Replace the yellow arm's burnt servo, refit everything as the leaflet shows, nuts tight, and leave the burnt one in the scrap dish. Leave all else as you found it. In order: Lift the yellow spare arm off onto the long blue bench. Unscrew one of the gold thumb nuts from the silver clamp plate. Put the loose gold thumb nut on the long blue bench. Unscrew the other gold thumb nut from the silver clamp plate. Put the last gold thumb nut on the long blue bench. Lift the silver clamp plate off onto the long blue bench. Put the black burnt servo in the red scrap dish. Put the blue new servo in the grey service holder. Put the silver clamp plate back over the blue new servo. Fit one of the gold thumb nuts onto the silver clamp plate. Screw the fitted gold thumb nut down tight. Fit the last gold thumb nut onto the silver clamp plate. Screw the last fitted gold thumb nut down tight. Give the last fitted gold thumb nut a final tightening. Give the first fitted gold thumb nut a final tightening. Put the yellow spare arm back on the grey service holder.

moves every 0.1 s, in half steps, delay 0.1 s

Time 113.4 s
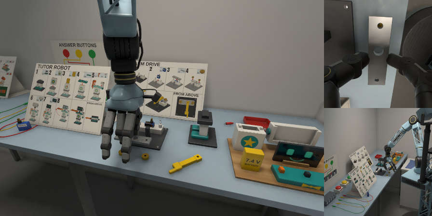C524 R475571352501600495475496403025t500475675i530596676m500523677r470595676e483416279

R500498500
hold
R500502500
R498514500e514512504
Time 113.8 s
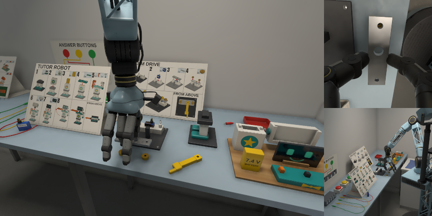C524 R475572352501600495475495403025t500475675i530596676m500523677r470595676e484417280

R498530500502500502500e523522509
R500542500
R500544500
R500536502
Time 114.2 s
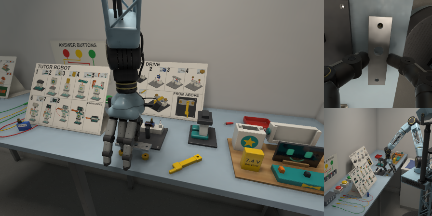C524 R475578352500600495475496403025t500475675i530596676m500523677r470595676e487420282

R500526500
R500516500500500500500
R500512498
R500508500
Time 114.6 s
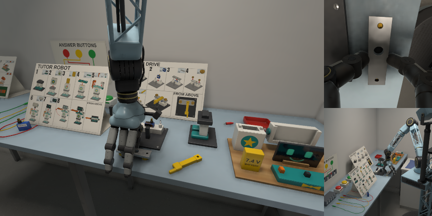C524 R475584352500600495475496403025t500475675i530596676m500523677r470595676e490424286

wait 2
Rt500517494m500474490
Rt500506498m500491497
Rt500499500m500500501
Rm500501500
Rt500499500
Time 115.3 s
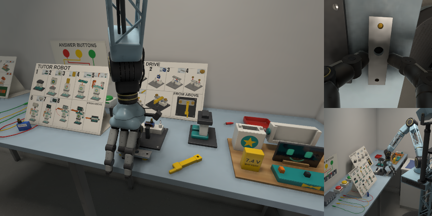C524 R475585353500600495475496403027t500474675i530596676m500525678r470595676e490424286

Rt500499500m500500499
Rt500497500m500502500
Rt500495500i500510495m500505500r500510495
Rt500495500i500519489r500517491
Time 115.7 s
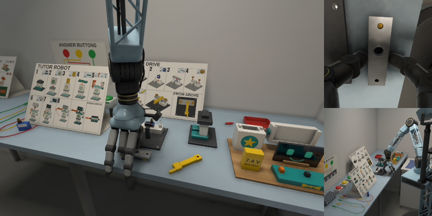C524 R475585353500600495475496403032t500471675i530596676m500527678r470595676e490424286

Rt500497500i500520488r500517490
Ri500517488r500516489
Ri500511492r500513491
Ri500507494r500509493
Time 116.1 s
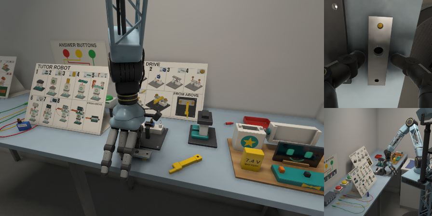C524 R475585352500600495475496403040t500467675i530617663m500531678r470614665e490424286

Rr500505496
R500496500i500501499r500503497
R500482500i500503497
R500462500i500503497
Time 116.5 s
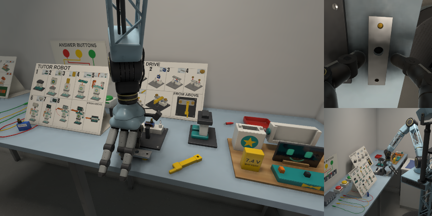C524 R475585353500600495475496403040t500467675i530621660m500531678r470624658e490424286

R500436500i500505496
R500418502
R504414517
R511420540i500503497
